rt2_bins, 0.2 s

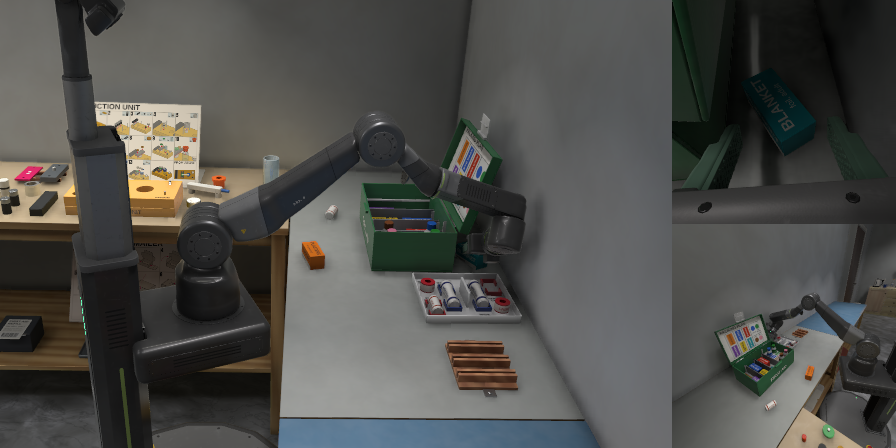R 767 -84 865, 33 75 -58, 91 -41 0, 70. Base. Camera -279 -1318 1642, 41 81 -42, 90 -43 4

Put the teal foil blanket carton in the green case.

0 129 130 126 128 128 128 93 128 128 128
